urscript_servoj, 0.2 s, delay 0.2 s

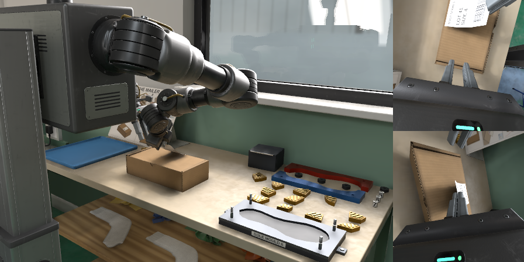R joints 72 7 -109 112 -32 -66 56, 470 84 943, 62 46 -64, 70 4 71, 0. L joints 83 47 -105 103 -50 5 58, 502 227 936, 3 -44 -90, -100 -7 0, 21. Torso joints 829. Base. Camera -444 -859 1346, 73 63 -26, 65 -76 1
servoj([1.2588, 0.1253, -1.8990, 1.9467, -0.5667, -1.1457, 0.9823]) # right
rq_move(255) # right
servoj([1.4431, 0.8229, -1.8241, 1.7953, -0.8655, 0.0803, 1.0174]) # left
rq_move(205) # left
set_torso([0.829])
set_base([0.000, 0.000, 0.0000])

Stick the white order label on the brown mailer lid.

servoj([1.2700, 0.0914, -2.0594, 1.9296, -0.3455, -1.1694, 0.9115]) # right
servoj([1.3403, 0.7655, -1.7668, 1.7007, -0.7008, 0.1724, 0.9600]) # left
